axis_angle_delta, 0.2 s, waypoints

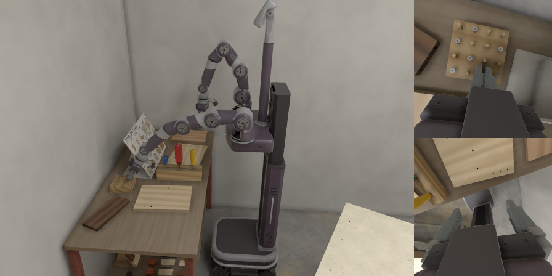R 305 -182 1046, 0 1 -100, -18 -98 -1, 94. L 710 179 825, 50 2 -87, 4 -100 0, 6. Base. Camera 123 1761 1908, 7 -89 -45, -100 -8 0

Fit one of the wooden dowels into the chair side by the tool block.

right position: -1.9 -5.2 -0.8; rotation: -0.13 0.03 -0.99 5.5
left position: 0.0 0.0 0.0; rotation: 0.16 -0.98 0.12 0.1; gripper: 0.0
base: 0.0 0.0 0.0
